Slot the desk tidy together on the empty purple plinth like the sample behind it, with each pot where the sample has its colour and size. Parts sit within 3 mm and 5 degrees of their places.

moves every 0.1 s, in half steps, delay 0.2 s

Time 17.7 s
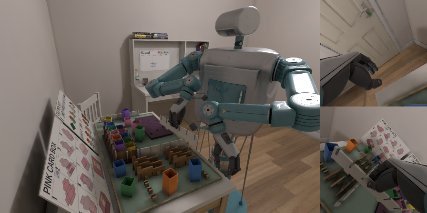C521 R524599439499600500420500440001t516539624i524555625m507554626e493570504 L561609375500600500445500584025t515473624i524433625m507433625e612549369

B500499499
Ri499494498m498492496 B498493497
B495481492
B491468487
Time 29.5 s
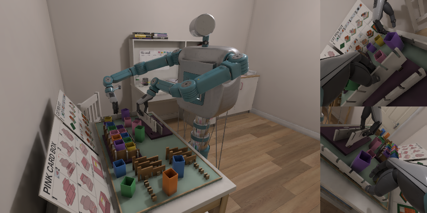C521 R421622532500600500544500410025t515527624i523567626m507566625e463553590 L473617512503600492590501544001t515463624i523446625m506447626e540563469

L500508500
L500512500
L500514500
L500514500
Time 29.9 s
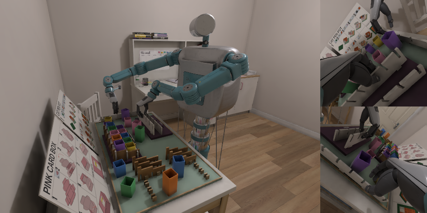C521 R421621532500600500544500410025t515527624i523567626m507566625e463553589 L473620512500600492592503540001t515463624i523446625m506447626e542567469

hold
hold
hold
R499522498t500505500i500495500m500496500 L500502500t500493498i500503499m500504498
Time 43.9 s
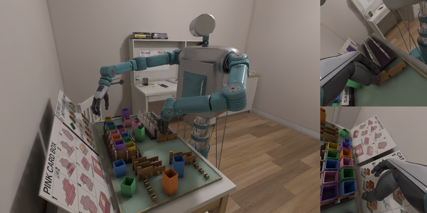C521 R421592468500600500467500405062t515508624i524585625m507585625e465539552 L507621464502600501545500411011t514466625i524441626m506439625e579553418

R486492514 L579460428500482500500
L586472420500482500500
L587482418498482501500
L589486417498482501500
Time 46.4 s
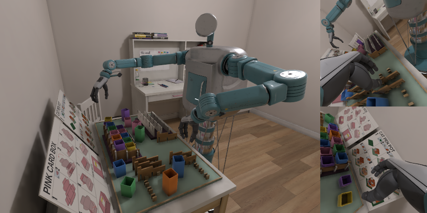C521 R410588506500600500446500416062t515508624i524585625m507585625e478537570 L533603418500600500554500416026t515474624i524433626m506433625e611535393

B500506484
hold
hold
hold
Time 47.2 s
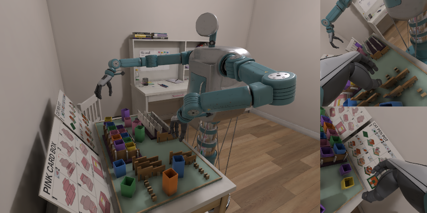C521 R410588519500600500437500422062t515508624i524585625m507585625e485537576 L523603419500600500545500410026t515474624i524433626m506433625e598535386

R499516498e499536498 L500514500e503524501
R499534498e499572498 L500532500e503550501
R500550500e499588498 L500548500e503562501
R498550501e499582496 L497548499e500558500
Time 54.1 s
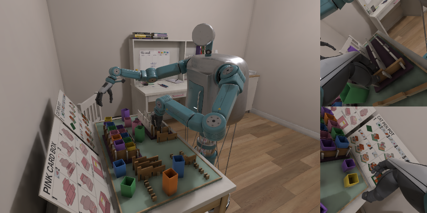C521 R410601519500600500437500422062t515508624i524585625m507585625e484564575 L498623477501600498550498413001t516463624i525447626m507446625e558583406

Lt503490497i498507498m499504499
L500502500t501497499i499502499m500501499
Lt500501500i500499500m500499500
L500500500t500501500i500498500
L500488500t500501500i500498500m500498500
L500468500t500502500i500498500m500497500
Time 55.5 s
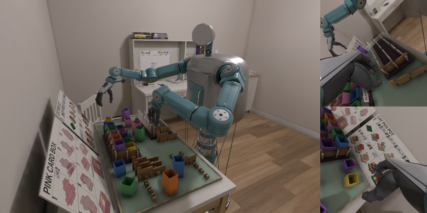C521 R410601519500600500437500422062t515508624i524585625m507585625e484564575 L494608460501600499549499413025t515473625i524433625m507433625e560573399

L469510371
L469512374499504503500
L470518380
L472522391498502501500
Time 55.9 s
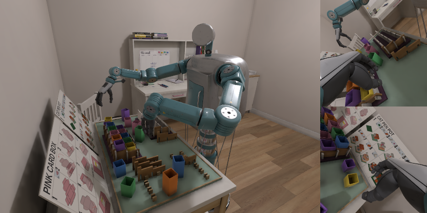C521 R410601519500600500437500422062t515508624i524585625m507585625e484564575 L487609432501600500547500412025t515474625i524433625m507433625e564570396

L481528421
L489530455
L495520482
L498508494
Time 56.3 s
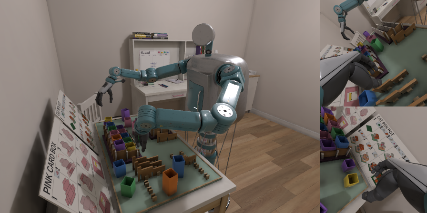C521 R410601519500600500437500422062t515508624i524585625m507585625e484564575 L482613410500600501545501411025t515474625i524433625m507433625e559569397

L500502500500502500500
hold
L498500501500500500500
hold
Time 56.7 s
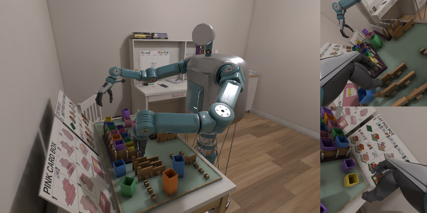C521 R410601519500600500437500422062t515508624i524585625m507585625e484564575 L481616408500600500545500411025t515474625i524433625m507433625e558569398

L500514500t500494500i500504500m500504500
L501538502
L501552502t500494500i500504500m500504500e497512507
L500546500t500495500i500504500m500504500
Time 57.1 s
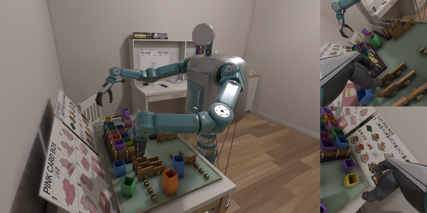C521 R410601519500600500437500422062t515508624i524585625m507585625e484564575 L481618408500600500545500411021t515471625i524435625m507435625e557569398

L499530498t500495500i500504500m500504500
L500516500t500495500i500505500m500504500
Lt500495500i500505500m500505500
Lt500495500i500505500m500505500
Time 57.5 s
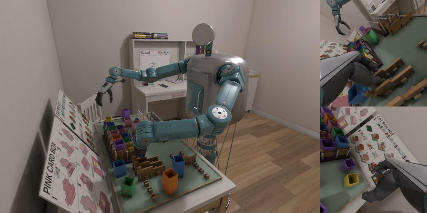C521 R410601519500600500437500422062t515508624i524585625m507585625e484564575 L481626408500600500545500411009t516464625i524440625m507440625e557572400

Li500505500m500505500
Lt500496498i499501499m500501499
Lt500491496i498502498m499502498
Lt501486494i498504497m499504497
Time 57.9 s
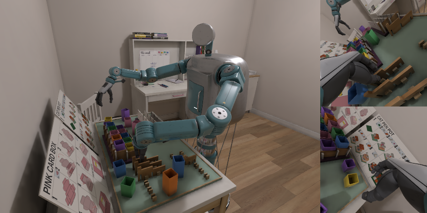C521 R411601519500600500437500422062t515508624i524585625m507585625e484564575 L481626408500600500545500411003t515462625i525444626m507444626e557572400

L500488500t501486495i499506498m499506497
L500470500t501488496
L499446506
L498424516
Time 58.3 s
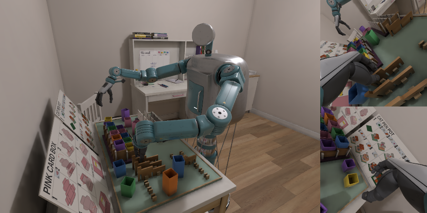C521 R410601519500600500437500422062t515508624i524585625m507585625e484564575 L481625408500600500545500411001t515460624i524444625m506444625e557572400

L497418543
L493424579
L490442608
L487458624e478498510
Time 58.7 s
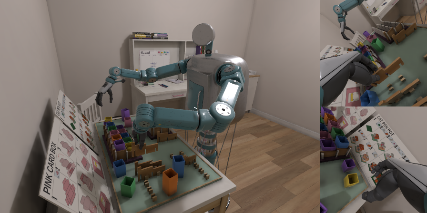C521 R410601519500600500437500422062t515508624i524585625m507585625e484564575 L480610414500600500545500411001t515460624i524444625m506444625e558568397

L488474629e469502518
L489482630e462506526
L489488630e456508535
L487492632e450510541
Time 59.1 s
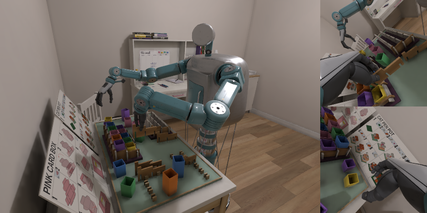C521 R410601519500600500437500422062t515508624i524585625m507585625e484564575 L478602440500600500545500411001t515460624i524444625m506444625e554567399

L487494632e446510548
L487496632e443508555
L487496632
L490496632
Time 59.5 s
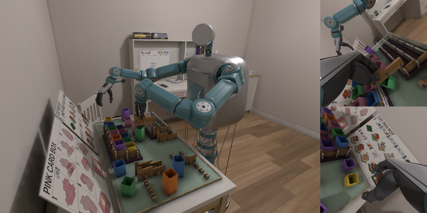C521 R410601519500600500437500422062t515508624i524585625m507585625e484564575 L475600468500600500545500411001t515460624i524444625m506444625e544569408

L489496630
L487498632
L487498632
L487500632
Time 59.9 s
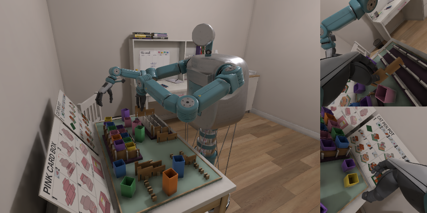C521 R410601519500600500437500422062t515508624i524585625m507585625e484564575 L473599496500600500545500411001t515460624i524444625m506444625e532570422

L489504628
L489508620e469476591
L493516597e476466569
L495524561e485472542
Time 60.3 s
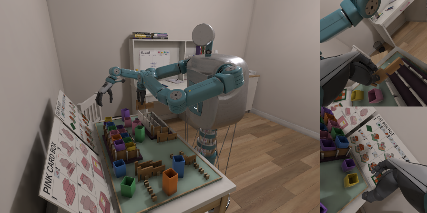C521 R410601519500600500437500422062t515508624i524585625m507585625e484564575 L470600523500600500545500411001t515460624i524444625m506444625e522569443

L496524529e493488519
hold
L498504501
hold
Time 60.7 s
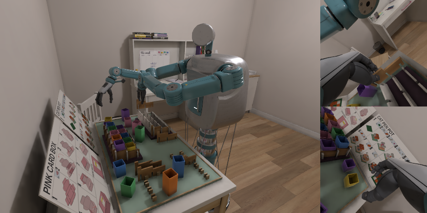C521 R411601519500600500437500422062t515508624i524585625m507585625e484564575 L469604535500600500545500411001t515460624i524444625m506444625e519563454

hold
L501504497506500501500
L501510494511500502500e505508479
L502518496e504504481
L501524497e502500492
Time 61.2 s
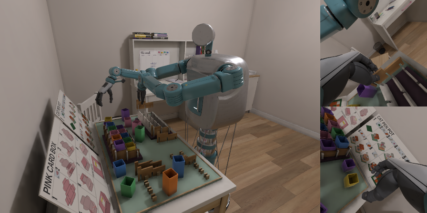C521 R410601519500600500437500422062t515508624i524585625m507585625e484564575 L469604535500600501545501411001t515460624i524444625m506444625e519564453

L501532502e499498498
L500536500e499498498
L500540500e501506502
L499540498e505514504
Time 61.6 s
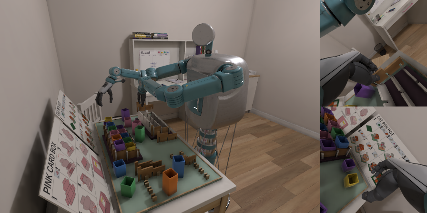C521 R410601519500600500437500422062t515508624i524585625m507585625e484564575 L469609535499600505545505411001t515460624i524444625m506444625e520564451

L500540500e506520506
L500538500e506520506
L500534500e506518506
L500526500e503512505
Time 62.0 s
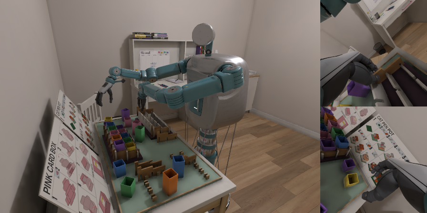C521 R410601519500600500437500422062t515508624i524585625m507585625e484564575 L469618534499600505545505411001t515460624i524444625m506444625e520567451

L501516502
Lt501489496i498507497
hold
hold
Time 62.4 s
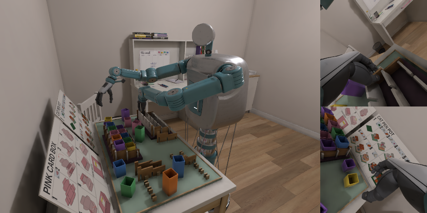C521 R411601519500600500437500422062t515508624i524585625m507585625e484564575 L469623534499600505545505411001t515460624i524444625m506444625e521569452

Lt501494498i500503499m500503499
L499504498t500499500i501500500m500499500
Lt500501500i500499500
L502502499t500501500i500498500m500498500
L500488500t500502500i500498500m500498500
L499470498t500502500i500497500m500497500
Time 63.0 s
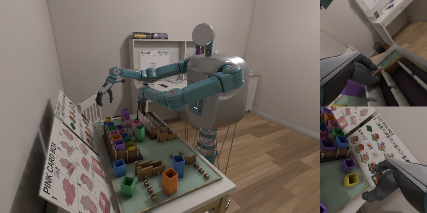C521 R411601519500600500437500422062t515508624i524585625m507585625e484564575 L469624534499600505545505411004t515462624i524443625m506443625e521570452

L499444496t500509500i500492500m500492500
L503432483t500509500
L506440445t500508500
L511458401e515478408
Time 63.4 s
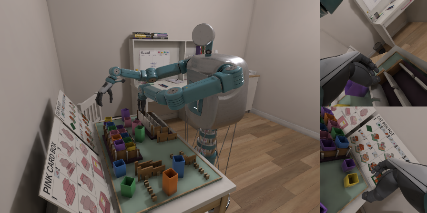C521 R410601519500600500437500422062t515508624i524585625m507585625e484564575 L469618534499600505545505411012t515465624i524439625m506439625e520567451

L512476378499500498500i500499500
L515488375
L516498373
L516500373499502498500
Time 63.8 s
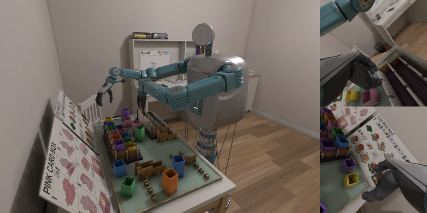C521 R410601519500600500437500422062t515508624i524585625m507585625e484564575 L471608517499600505545505411024t515473624i524434625m506434625e523562434

L516502373e554492418
L515502375497500499500m501499500
L512504374
L515504375
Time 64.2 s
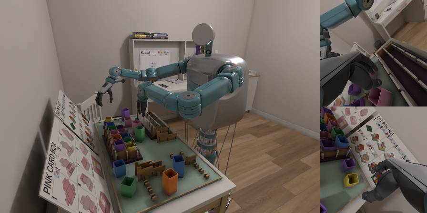C521 R410601519500600500437500422062t515508624i524585625m507585625e484564575 L475607490499600504544504410024t515473624i524433625m506434625e534562415

L515504375498500497500
L515504375
L515504375497500499500
L515504375497500499500e545486467
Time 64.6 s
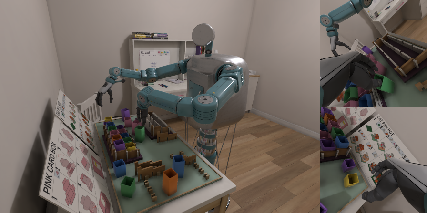C521 R410601519500600500437500422062t515508624i524585625m507585625e484564575 L478608464499600503545503411025t515473624i524433625m507433625e547562402

L515506375
L513506373497500499500
L515508375
L514510377
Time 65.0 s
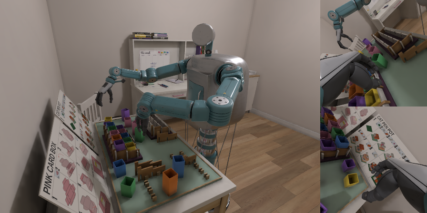C521 R410601519500600500437500422062t515508624i524585625m507585625e484564575 L481609437500600502545502411025t515473624i524433625m507433625e557560395

L513516383497500499500
L512518396
L508524425e492496503
L504526456
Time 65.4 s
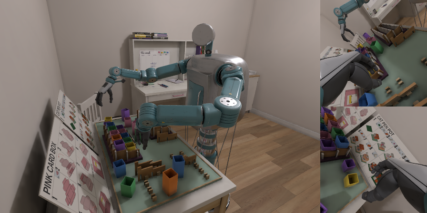C521 R410601519500600500437500422062t515508624i524585625m507585625e484564575 L484611411500600501545501411025t515473624i524433625m507433625e562560393

L502516482
hold
L500500500
hold
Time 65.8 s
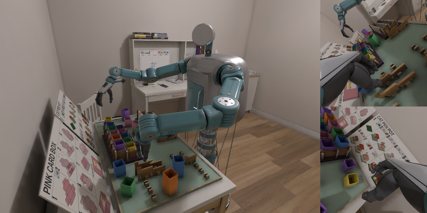C521 R410601519500600500437500422062t515508624i524585625m507585625e484564575 L485616400500600501544501410025t515473624i524433625m507433625e560560394

hold
L498526501t501495500i500504500m500504500
L500550500
L500554500t500495500m500504500
L500540500t500496500i500504500m500504500
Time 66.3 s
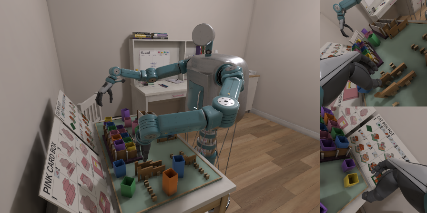C521 R411601519500600500437500422062t515508624i524585625m507585625e484564575 L485617400500600500545500410023t515472624i524434625m507434625e560560394

L500522500t500496500m500504500
Lt500496500i500504500m500505500
Lt500496500i500504500m500505500
Lt500496500i500504500m500505500
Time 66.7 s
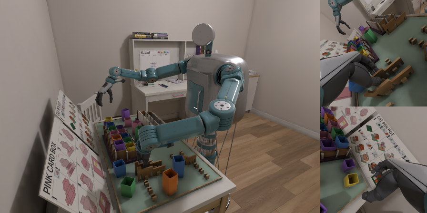C521 R410601519500600500437500422062t515508624i524585625m507585625e484564575 L485626400500600500545500410012t515466624i524439625m507439625e559564396

Lt500495500i500504500m500505500
Lt499500500i500504500m499500500
Lt500498499i499500500m499501499
L500498500t501493497i499502499m499503498
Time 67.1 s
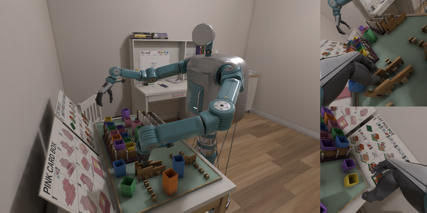C521 R410601519500600500437500422062t515508624i524585625m507585625e484564575 L485626400500600500545500410004t515463625i524444625m507444626e559564396

L500482500t501488496i499503498m500506498
L499462503t501486495i499506497m500507497
L499438510i499506498
L498424526
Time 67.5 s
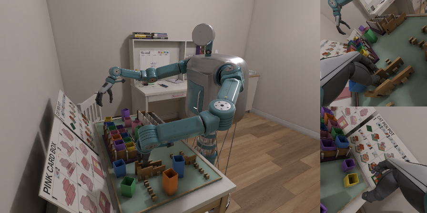C521 R410601519500600500437500422062t515508624i524585625m507585625e484564575 L485625400500600500545500410002t515462624i524444625m506445625e559564395

L495428561
L493440597e506476491
L490456618
L490470625
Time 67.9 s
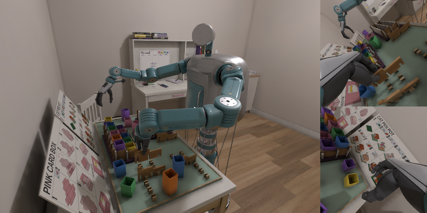C521 R410601519500600500437500422062t515508624i524585625m507585625e484564575 L484611406500600500545500411001t515461624i524445625m507445625e562559393

L489480628
L489484628
L489488628e458498521
L491490626
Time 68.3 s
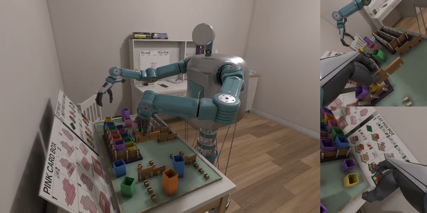C521 R410601519500600500437500422062t515508624i524585625m507585625e484564575 L482604432500600500545500410001t515461624i524445625m507445625e559557394

L491492626
L489492628
L489492628
L489494628e435496558
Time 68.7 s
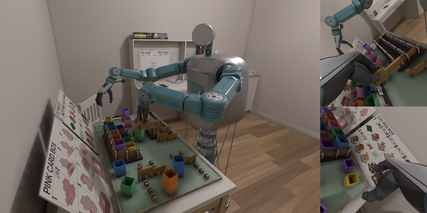C521 R410601519500600500437500422062t515508624i524585625m507585625e484564575 L480602458500600500544500410001t515461624i524445625m507445625e549557399

L489494628e435492565
L489494628e435494572
L491498626
L490500625
